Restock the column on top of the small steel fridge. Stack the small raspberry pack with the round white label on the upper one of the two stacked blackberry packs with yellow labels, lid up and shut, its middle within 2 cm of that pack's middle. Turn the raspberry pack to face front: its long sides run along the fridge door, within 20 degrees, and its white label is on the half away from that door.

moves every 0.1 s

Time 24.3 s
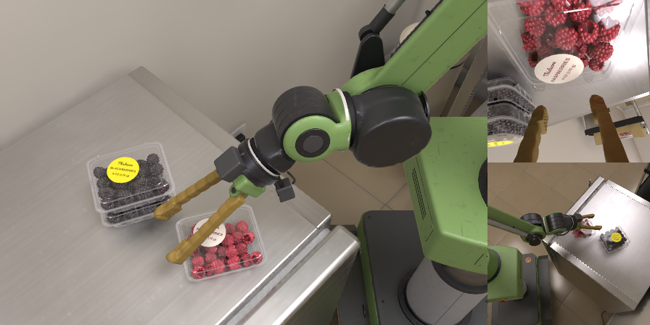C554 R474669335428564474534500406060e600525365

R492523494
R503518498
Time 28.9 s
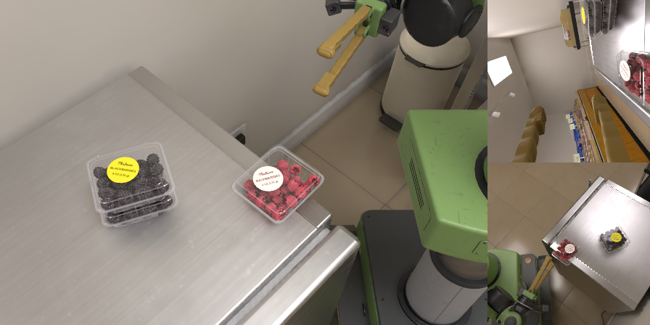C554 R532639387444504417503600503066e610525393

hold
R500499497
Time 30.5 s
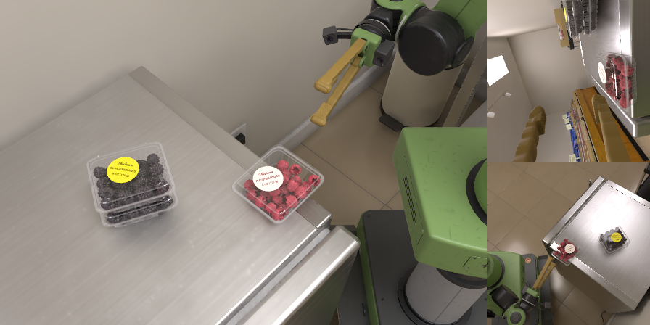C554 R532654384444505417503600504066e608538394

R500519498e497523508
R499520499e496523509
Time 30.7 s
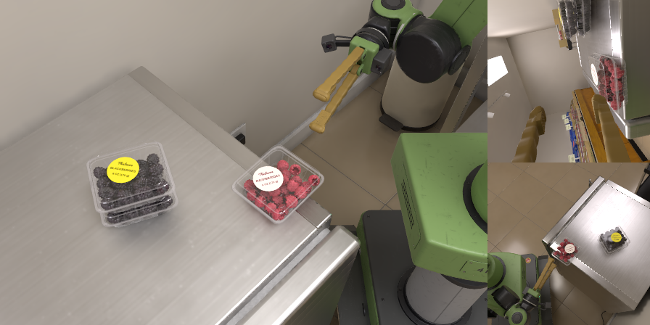C554 R532658384444505417503600504066e608542394

R500519499e497523509
R499520500e497523509
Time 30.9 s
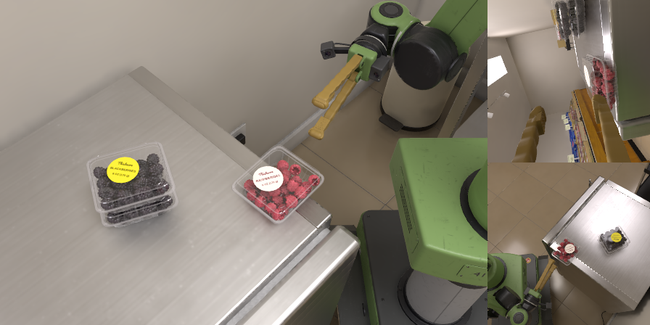C554 R532662384444505417503600504066e608546394

R500518499e497522508
R499518498e497522508
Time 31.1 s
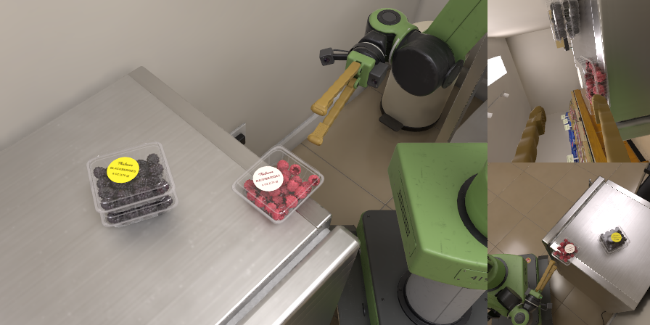C554 R532666384444505417503600504066e608550394

R500518498e498523507
R500520499e497524508
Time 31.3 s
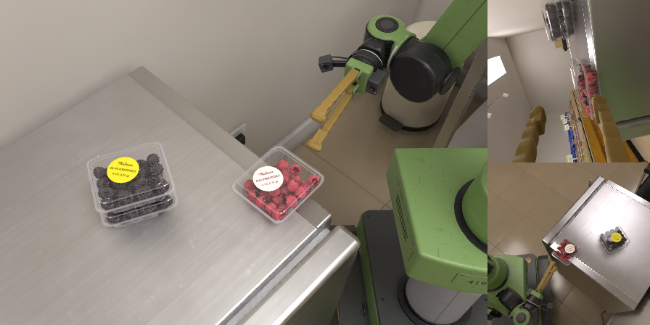C554 R532671384444505417503600504066e609555394

R500521499e495524510
R499520499e495523511
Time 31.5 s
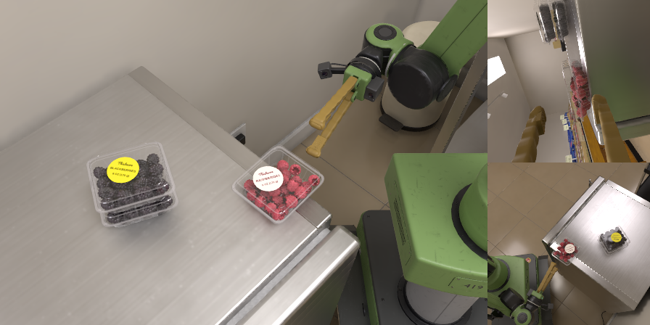C554 R532675384444505417503600504066e609559394

R499517499e498522507
R499513499e504520500
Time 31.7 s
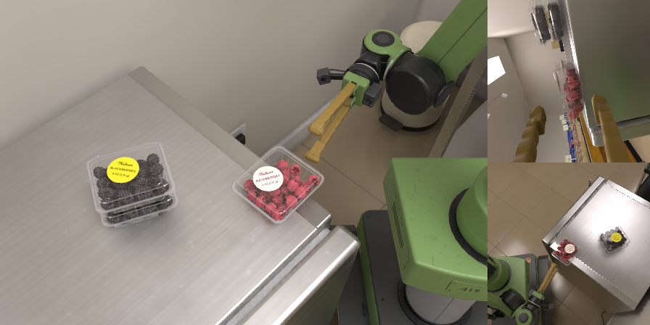C554 R532679384444505417503600504066e609563394

R500507499e502514502
Re498506507
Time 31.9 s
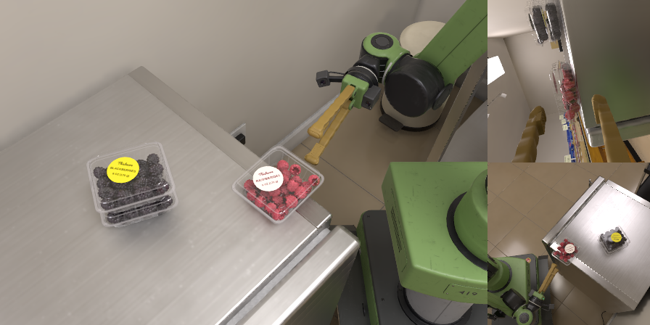C554 R532680384444505417503600504066e611566391

hold
hold
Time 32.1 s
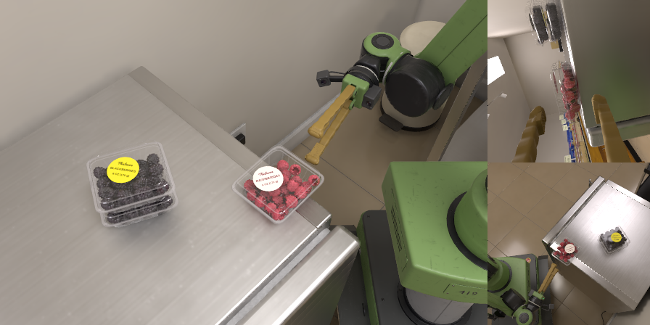C554 R532680384444505417503600504066e611566391

hold
R498500497
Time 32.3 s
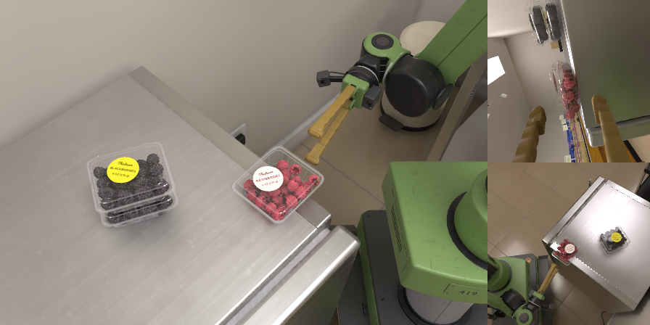C554 R532680384444505417503600504066e611566392

R493500491500501500500
R488500483
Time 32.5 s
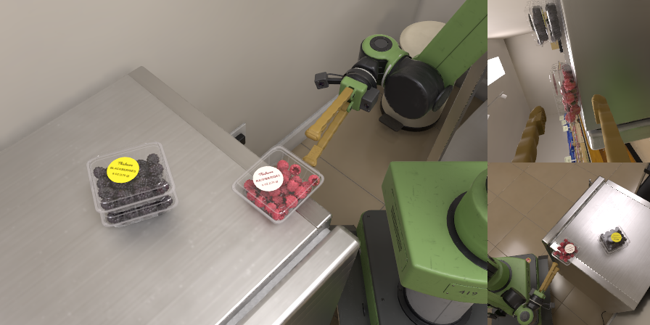C554 R531680383443505418503600504066e610566391

R486500479501501500500
R485500479
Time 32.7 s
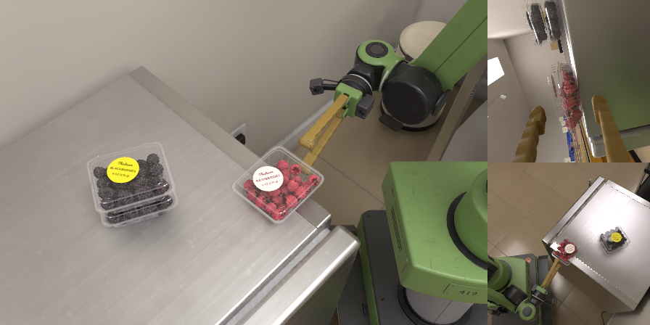C554 R527680378443506418503600505066e610566389

R487500480500501500500
R488500483
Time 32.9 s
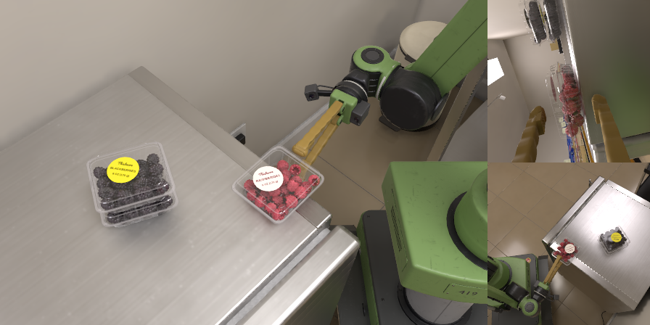C554 R525680374443505418503600504066e609566388

R494500490
R497500496
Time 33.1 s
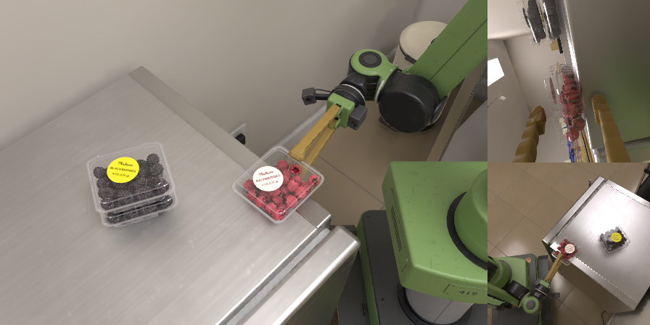C554 R524680372442505418503600504066e608566387

hold
R500499499500500500472
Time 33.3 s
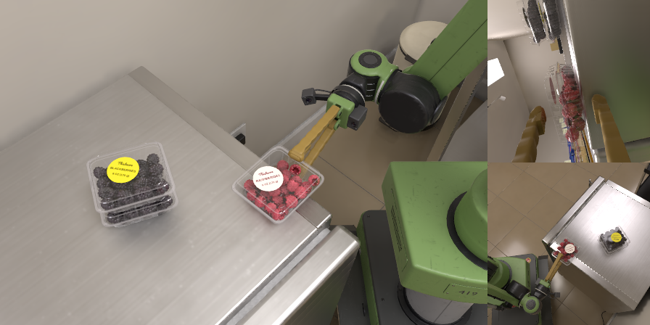C554 R523680372442505418503600504066e608566387

hold
R500500499
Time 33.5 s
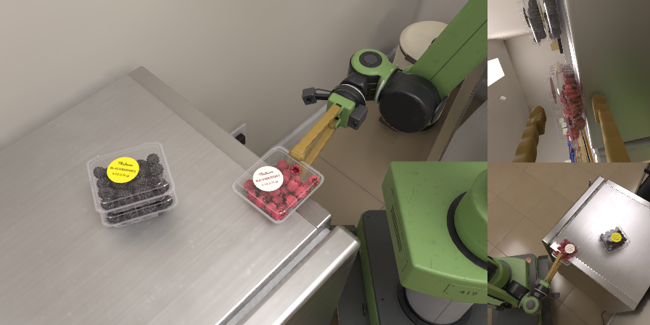C554 R524680372442505418503600504064e608566387

hold
hold
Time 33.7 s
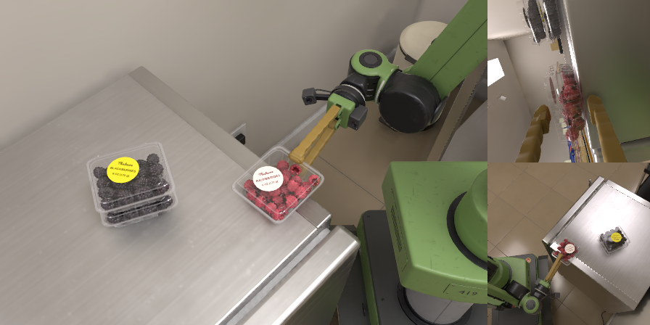C554 R524680372442505418503600504048e608566387

hold
hold
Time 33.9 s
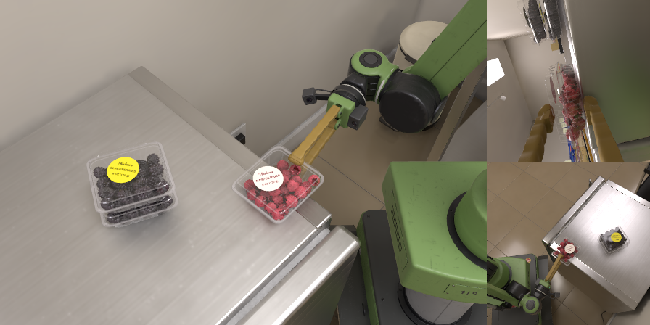C554 R524680372442505418503600504041e608566387

hold
hold
R499500499500500500496
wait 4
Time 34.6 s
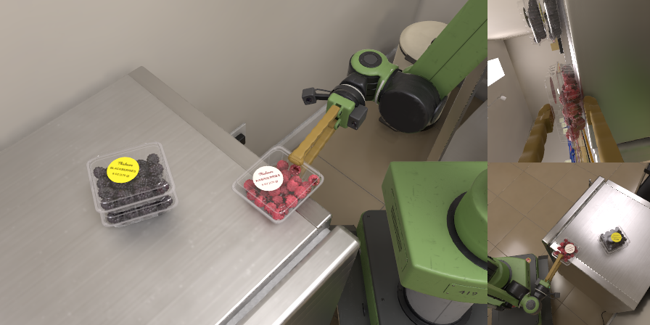C554 R524680372442505418503600504041e608566387

R499493499
R499486499
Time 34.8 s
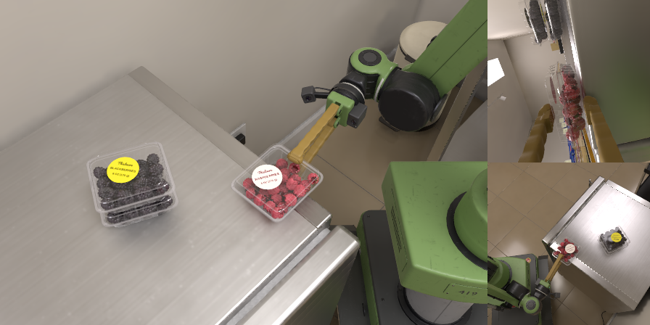C554 R523678373443505418503600504041e610565386

R501482498
R500484498
